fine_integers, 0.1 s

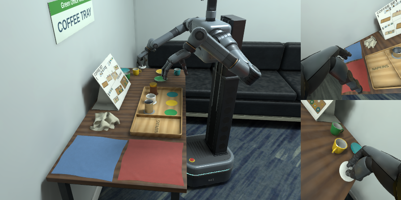R 420 -559 59, -1 0 -100, 100 3 -1, 9, tips 17 32 123, 24 55 125, 6 60 124, -13 41 57. L 416 440 381, 0 0 -100, -100 0 0, 96, tips 17 13 122, 29 -106 123, 6 -107 125, -18 -107 121. Base. Camera 759 1527 868, -17 -86 -49, -98 20 -2
41979,-55944,5878,-21877,-22461,18,881,1697,3234,12343,2424,5541,12466,560,5989,12433,-1337,4100,5741,41642,44049,38078,22210,-22214,-6,9600,1684,1263,12196,2906,-10597,12349,560,-10690,12459,-1799,-10702,12099,0,0,0

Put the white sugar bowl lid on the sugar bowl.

41985,-55947,6066,-21878,-22463,17,0,1799,3973,12164,2428,5102,12322,560,5602,12293,-1326,4119,5702,41635,44075,38066,22210,-22214,-1,9600,1684,1263,12196,2906,-10597,12349,560,-10690,12459,-1799,-10703,12099,0,-1,-1
